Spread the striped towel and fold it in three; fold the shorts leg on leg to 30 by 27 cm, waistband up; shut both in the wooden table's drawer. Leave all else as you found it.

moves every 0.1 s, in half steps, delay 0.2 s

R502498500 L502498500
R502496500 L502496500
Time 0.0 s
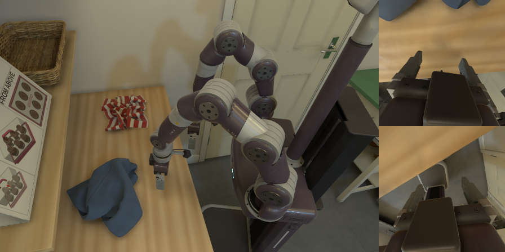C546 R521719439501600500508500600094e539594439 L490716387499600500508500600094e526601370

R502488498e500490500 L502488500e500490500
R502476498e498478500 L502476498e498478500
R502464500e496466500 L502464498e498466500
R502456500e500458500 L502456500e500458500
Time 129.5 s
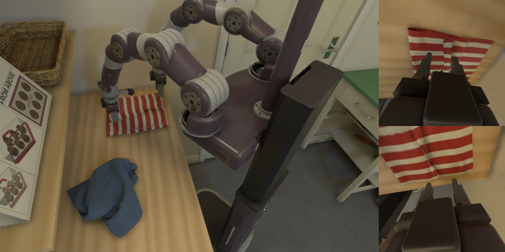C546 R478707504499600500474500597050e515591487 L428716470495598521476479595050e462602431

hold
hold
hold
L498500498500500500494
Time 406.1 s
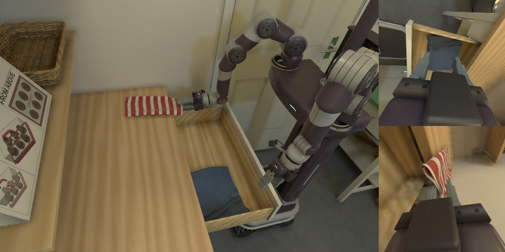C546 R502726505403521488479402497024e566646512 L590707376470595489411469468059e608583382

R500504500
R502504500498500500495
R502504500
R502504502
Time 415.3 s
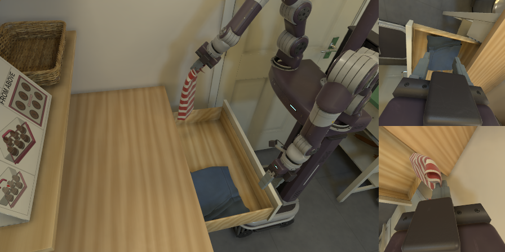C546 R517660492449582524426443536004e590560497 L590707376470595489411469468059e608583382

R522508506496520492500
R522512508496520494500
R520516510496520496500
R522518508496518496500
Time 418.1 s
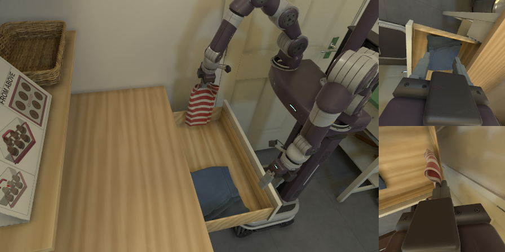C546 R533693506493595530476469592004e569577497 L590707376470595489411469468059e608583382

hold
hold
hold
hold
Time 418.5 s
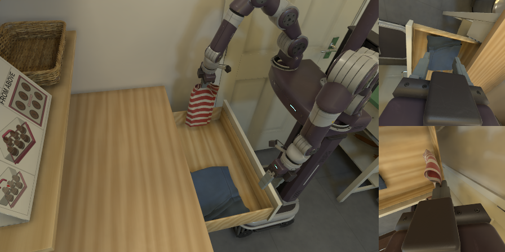C546 R533693506493595530476469592004e569576497 L590707376470595489411469468059e608583382

hold
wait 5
R500500506
R498504510
R498508514
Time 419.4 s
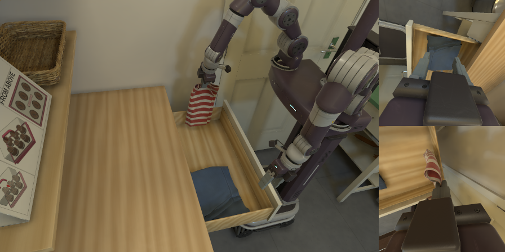C546 R533693506493595530476469592004e569576497 L590707376470595489411469468059e608583382

R496510518
R496512518500502502500
R498514514
R498514510
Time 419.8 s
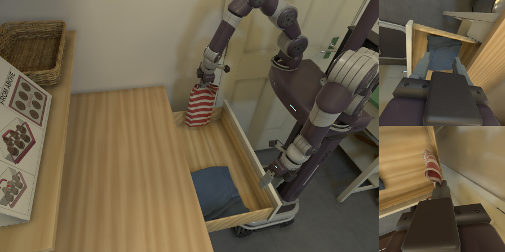C546 R532695508493595530476469592004e567578498 L590707376470595489411469468059e608583382

R500512506
R502512502
R502512496502500502500
R506512486
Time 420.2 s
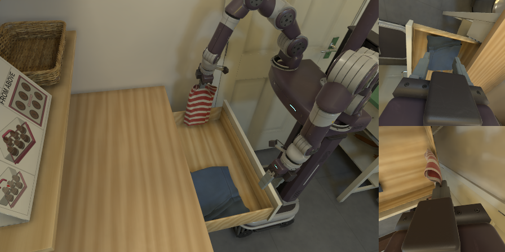C546 R531698510493595530477469592004e565580499 L590707376470595489411469468059e608582382

R508510476
R510510470
R510512468502500500500
R510514468
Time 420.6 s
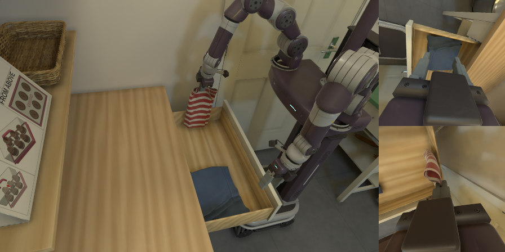C546 R532701508492595531477468592004e564582496 L590707376470595489411469468059e608582382

R510514468
R510514470500500500500
R510518472502500502500
R510520470
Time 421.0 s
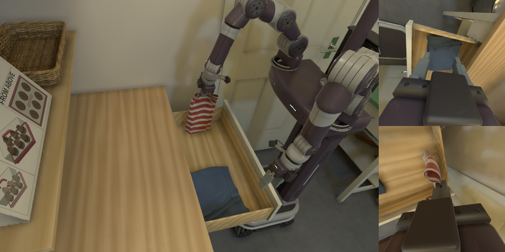C546 R533704501492594532477467592004e564585491 L590707376470595489411469468059e608582382

R510520470
R510522470502500500500
R510522470
R510524470502500500500
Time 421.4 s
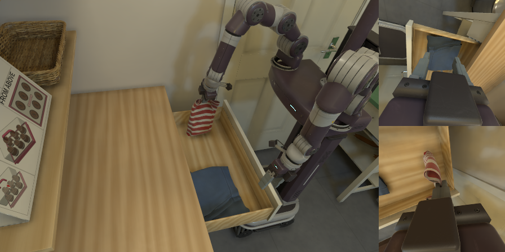C546 R535708494491594534477465591004e564589485 L590707376470595489411469468059e608582382

R508524472
R510526472500500502500
R510526472500500502500
R510528472502500500500
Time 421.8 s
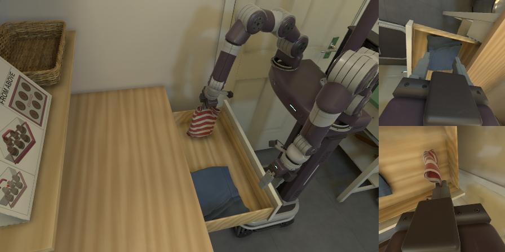C546 R537714487491593536477463590004e564595479 L590707376470595489411469468059e608582382

R508528472502500500500
R508530472
R508530474500500502500
R508528476
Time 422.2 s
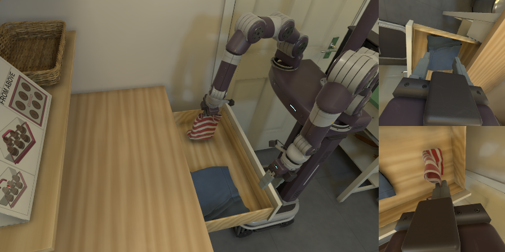C546 R538720481491592537478462590004e564601473 L590707376470595489411469468059e608582382

R508524480
R506518486500500500500
R504512490
R504506496
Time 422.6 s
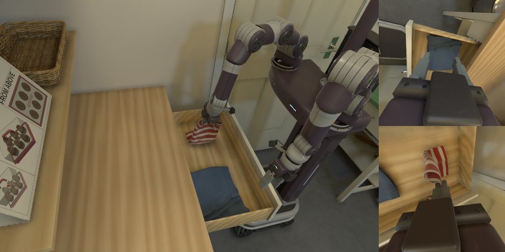C546 R540726476490592538478461589004e564607468 L590707376470595489411469468059e608582382

hold
hold
R500498502
hold
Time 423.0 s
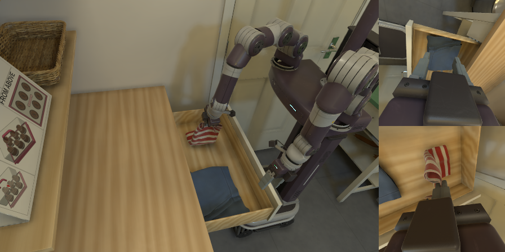C546 R540728474491592538478461589004e565609466 L590707376470595489411469468059e608582382

hold
hold
hold
R500492508
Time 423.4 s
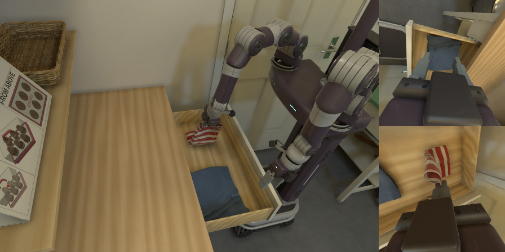C546 R540728474491592538478461589004e565609467 L590707376470595489411469468059e608582382

R498484514
R496474524
R496468530
R494462536
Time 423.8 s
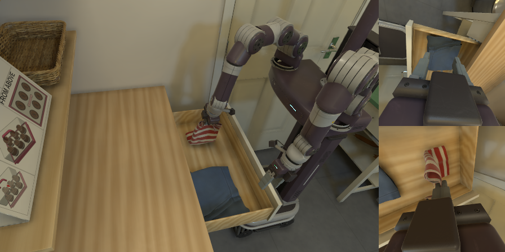C546 R540726476490592537478461589004e564608468 L590707376470595490411469468059e608582382

R492458540498500500500
R492458540
R492460540
R492460538498500500500
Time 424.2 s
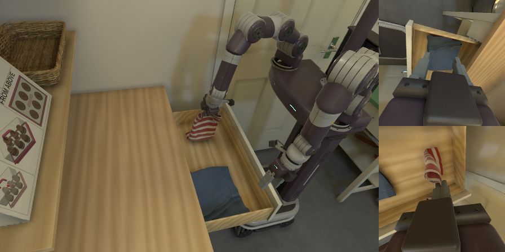C546 R538718483490593536477463590004e564600474 L590707376470595490411469468059e608583382

R492462536
R494462536
R494462536500502498500
R494462534498502498500
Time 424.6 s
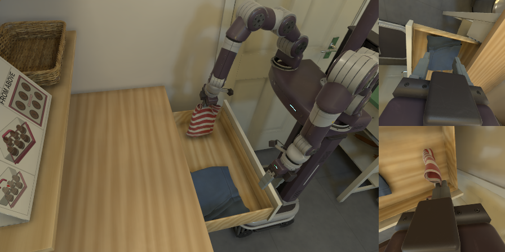C546 R536710491490593535477464590004e564592481 L590707376470595490411469468059e608583382

R492462532
R494464532498500500500
R496468532
R494474530498500500500
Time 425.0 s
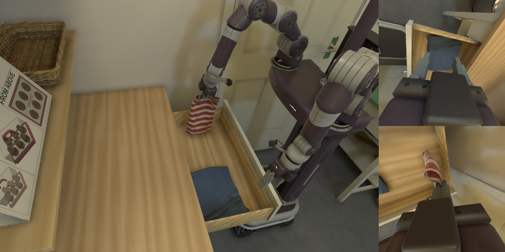C546 R534702498491594533477465591004e565585488 L590707376470595490411469468059e608583382

R494480530
R494486528
R494492528
R494496528498500500500
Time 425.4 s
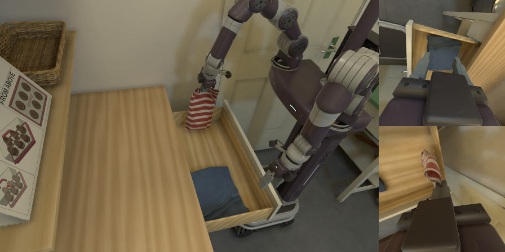C546 R533697504491594532477467591004e567580493 L590707376470595489411469468059e608583382

R494496528
R496496526
R496496526
R496496522500502500500
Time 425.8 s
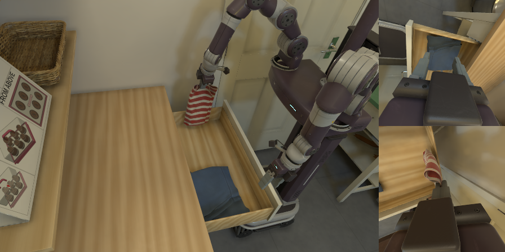C546 R531696509492595531477468592004e566579498 L590707376470595489411469468059e608583382

R496496520
R498498514498500500500
R500498510
R500498506500500500500
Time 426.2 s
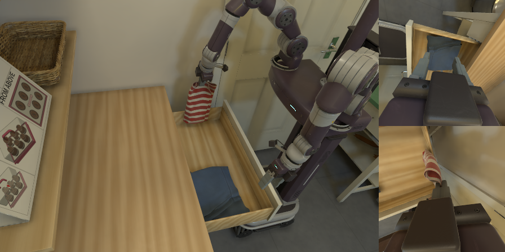C546 R530696514492595531477468592004e566579501 L590707376470595489411469468059e608583382

hold
hold
hold
hold
hold
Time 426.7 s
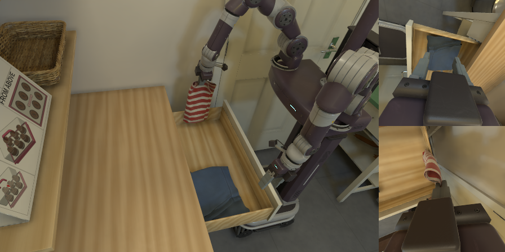C546 R530696515492595531477468592004e566579502 L590707376470595489411469468059e608583382

hold
hold
hold
hold
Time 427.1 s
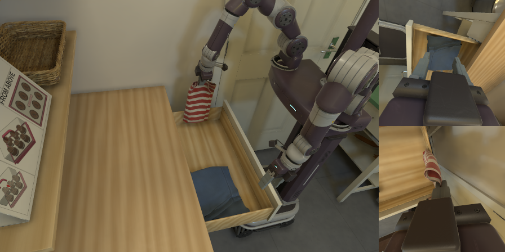C546 R530696515492595531477468592004e566579502 L590707376470595489411469468059e608583382

hold
hold
hold
R502502500
R504504500
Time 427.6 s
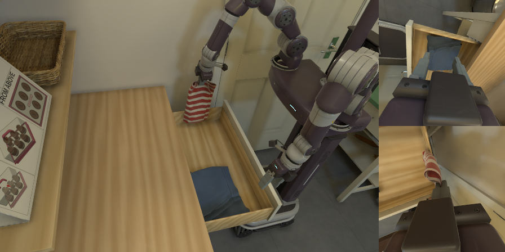C546 R530696515492595531477468592004e566579502 L590707376470595489411469468059e608583382

R504508498
R504512498498500500500
R504514496
R504516494
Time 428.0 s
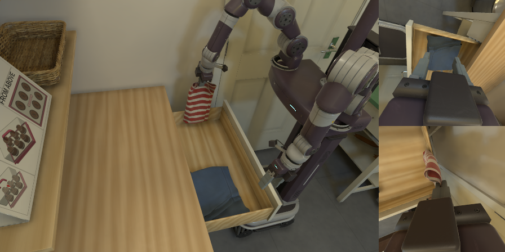C546 R530698514492595530477469592004e565580502 L590707376470595489411469468059e608582382

R504518492
R504518490
R504516488500500500500
R504516486
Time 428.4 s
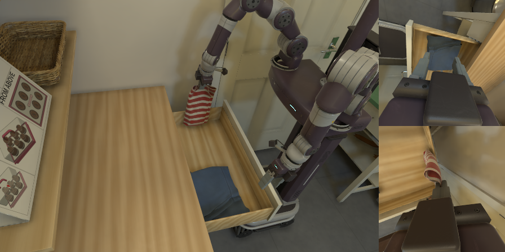C546 R531702513492595530477469592004e563582501 L590707376470595489411469468059e608582382

R506516484502500502500
R508518484
R508520482
R506520482500500500500
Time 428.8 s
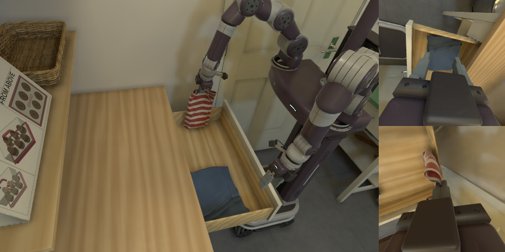C546 R531705509492595531477468592004e562586498 L590707376470595489411469468059e608582382

R506520480502500500500
R508522478
R508524476
R508524474500500502500
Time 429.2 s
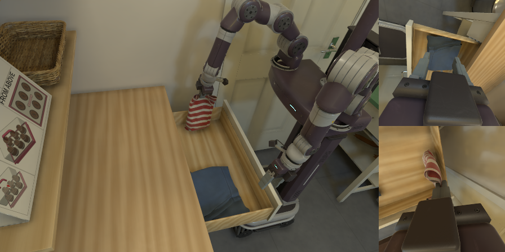C546 R533710505492594532477467591004e561590494 L590707376470595489411469468059e608582382

R510526474502500502500
R510528472
R510530470502500500500
R508530470
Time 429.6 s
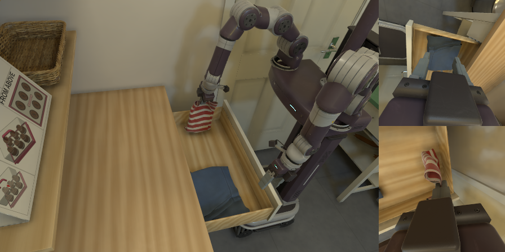C546 R534716499492594534477465591004e560595488 L590707376470595489411469468059e608582382

R510530470
R512530470500500502500
R510530468502500502500
R510532468
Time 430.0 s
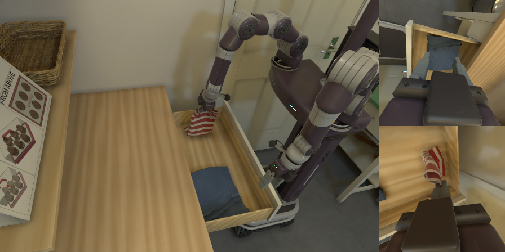C546 R536723493492593535477464591004e559601482 L590707376470595489411469468059e608582382

R510532470
R510530470500500502500
R510530470502500502500
R510530470
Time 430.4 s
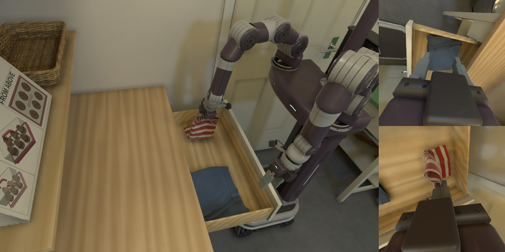C546 R537730486491593536477463590004e560608475 L590707376470595489411469468059e608582382

R510530470
R510530470500500500500
R508530472
R508530472502500500500
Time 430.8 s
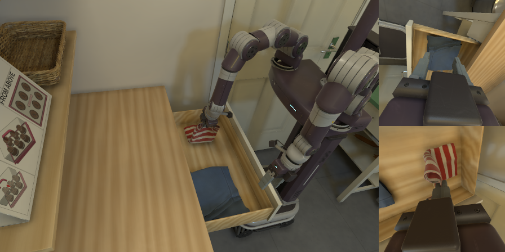C546 R539736479491592538478461589004e561616469 L590707376470595489411469468059e608582382

R508526474
R508522476
R506518484500498502500
R504512488
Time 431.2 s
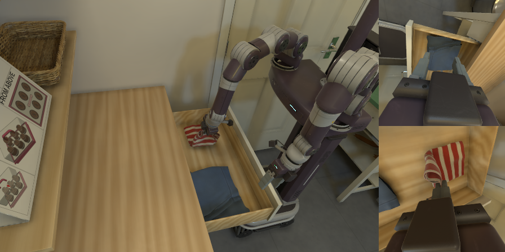C546 R541743473491592539478460589004e563623464 L590707376470595489411469468059e608582382

hold
R502500500
hold
hold
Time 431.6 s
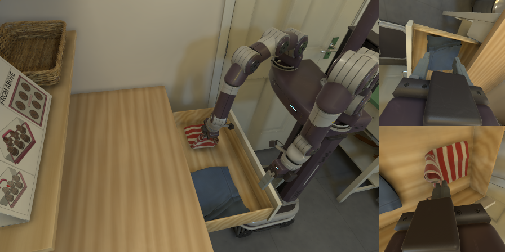C546 R541745471490591539477460589004e565626462 L590707376470595490411469468059e608582382

hold
hold
hold
R500498502
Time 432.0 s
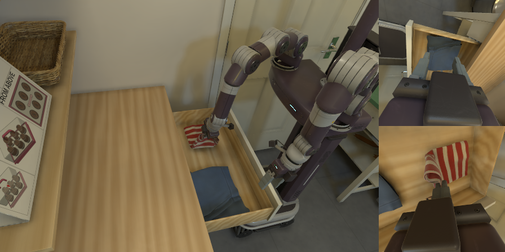C546 R541745471490592539477460589004e565626462 L590707376470595490411469468059e608582382

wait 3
R502502500
R504506494502502500500
R506512488
R506516484
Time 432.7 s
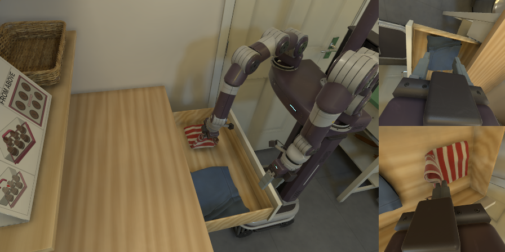C546 R541745471490591539477460589004e564626462 L590707376470595490411469468059e608582382

R506520482502500502500
R506522480
R508524478502500500500
R508522480502500500500
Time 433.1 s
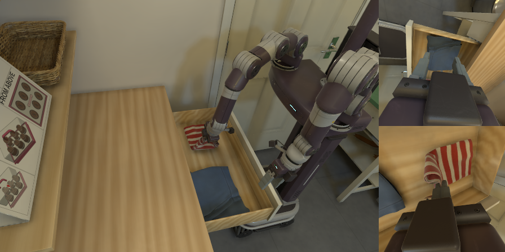C546 R542749467490591541478458588004e566631460 L590707376470595489411469468059e608582382

R506522480502500502500
R506520480502500502500
R506520482
R506518482502500502500
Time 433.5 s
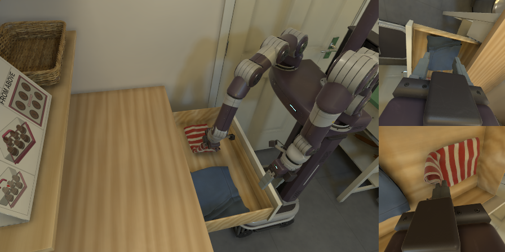C546 R543754463490590543478456587004e569638457 L590707376470595489411469468059e608582382

R506518484
R506518484502500500500
R506516484502500500500
R506514484
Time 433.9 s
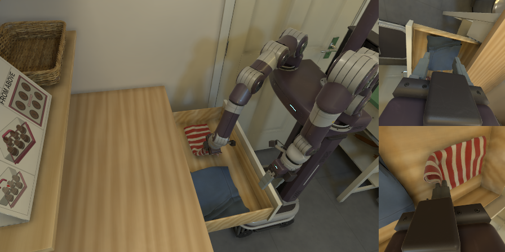C546 R544758459489589545479454586004e572645455 L590707376470595489411469468059e608582382

R504514486502500502500
R504514486
R506516488
R506514488502500502500
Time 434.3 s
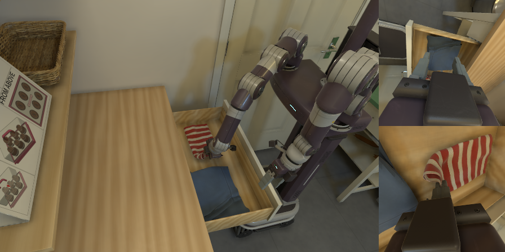C546 R545762455489588546479452585004e575651454 L590707376470595489411469468059e608582382

R504510490
R504508492
R504506494500500500500
R502504496
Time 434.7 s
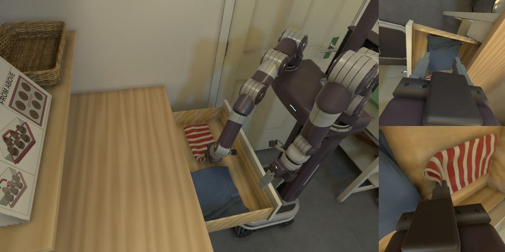C546 R546765452488587548479451584004e577657454 L590707376470595490411469468059e608582382

hold
R502500502
hold
hold
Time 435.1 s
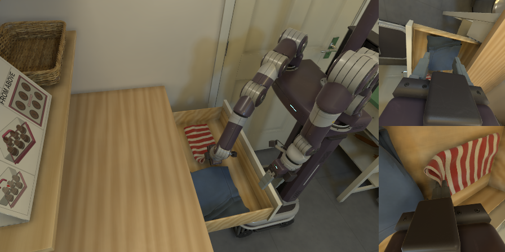C546 R546766451488587548479450584004e578659454 L590707376470595490411469468059e608582382

R500498502502500500500
R500500500
R502502498
R504502498
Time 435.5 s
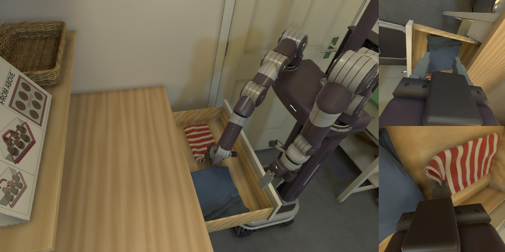C546 R546766451488587549479450584004e579660454 L590707376470595490411469468059e608582382

R504502498
R502502496
R502502496500500502500
R504504496
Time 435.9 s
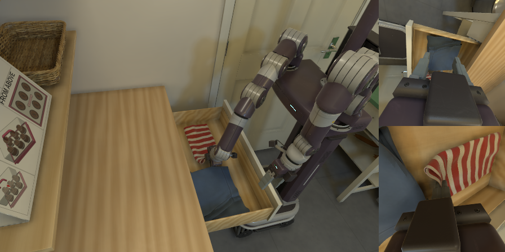C546 R547767450488586549479450584004e579662454 L590707376470595490411469468059e608582382

hold
R502500498
hold
hold
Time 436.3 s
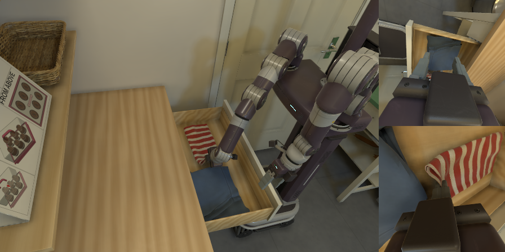C546 R547768449488586549479449584004e581664454 L590707376470595490411469468059e608582382

hold
R502498502500498500510
R502498502500498500508
hold
hold
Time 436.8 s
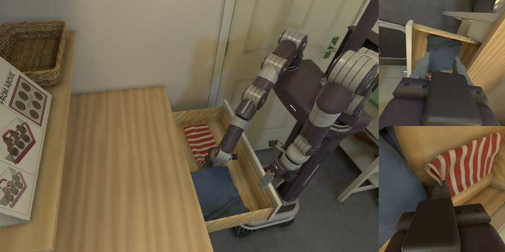C546 R547768448488586549479449584012e581664454 L590707376470595490411469468059e608582382

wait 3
R500498502500500500503
R500498502498500500500
R502498502496500500505
R502496502494502498500
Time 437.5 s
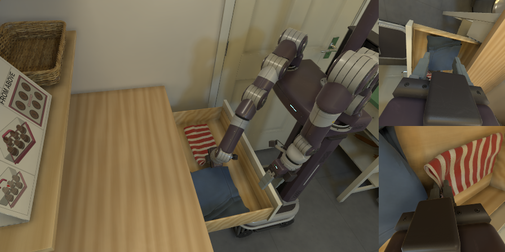C546 R547768448487586549479449583015e581664454 L590707376470595490411469468059e608582382

R500494500494502498506
R502494502494500498500
R500492500492500498505
R502492500490500498500
